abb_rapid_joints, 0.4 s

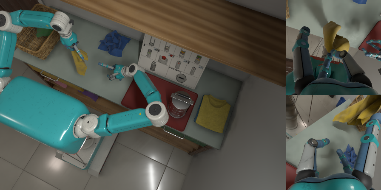R joints 92 83 -94 118 153 -43 12, 391 -170 181, -7 80 -60, 99 11 2, 30, tips 0 -22 123, 95 0 110, 0 21 123, -90 0 114. L joints 117 36 -70 88 -62 100 54, 392 26 323, -1 0 -100, 89 -45 -1, 0, tips 0 -1 122, 75 0 122, 0 -9 128, -83 0 119. Torso joints 379. Base. Camera -44 -583 1330, 31 14 -94, 40 -92 0
T_ROB_R: MoveAbsJ [91.8,83.2,-93.7,117.9,153.0,-43.4,12.4], vmax, fine, tool0;
T_ROB_R: g_MoveTo 30.0;
T_ROB_R: Set_thumb [0.0,-21.9,123.2];
T_ROB_R: Set_index [95.1,0.0,109.6];
T_ROB_R: Set_middle [0.0,21.5,123.0];
T_ROB_R: Set_ring [-90.0,0.0,113.8];
T_ROB_L: MoveAbsJ [117.4,35.5,-69.9,87.6,-61.9,100.1,54.4], vmax, fine, tool0;
T_ROB_L: g_MoveTo 0.0;
T_ROB_L: Set_thumb [0.0,-1.0,121.7];
T_ROB_L: Set_index [75.4,0.0,121.8];
T_ROB_L: Set_middle [0.0,-8.9,128.0];
T_ROB_L: Set_ring [-83.0,0.0,118.8];
Set_torso [379.5];
Set_base [0.0,0.0,0.0];

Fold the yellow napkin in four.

T_ROB_R: MoveAbsJ [83.5,83.6,-86.6,120.6,154.5,-37.6,13.4], vmax, fine, tool0;
T_ROB_R: g_MoveTo 29.8;
T_ROB_R: Set_thumb [0.0,-22.0,123.2];
T_ROB_R: Set_index [96.7,0.0,108.1];
T_ROB_R: Set_middle [0.0,21.3,123.1];
T_ROB_R: Set_ring [-94.1,0.0,110.2];
T_ROB_L: MoveAbsJ [118.6,35.7,-70.2,86.9,-60.7,100.5,58.8], vmax, fine, tool0;
T_ROB_L: Set_thumb [0.0,-25.4,100.1];
T_ROB_L: Set_index [75.5,0.0,121.7];
T_ROB_L: Set_middle [0.0,37.8,85.7];
T_ROB_L: Set_ring [-85.2,0.0,117.1];
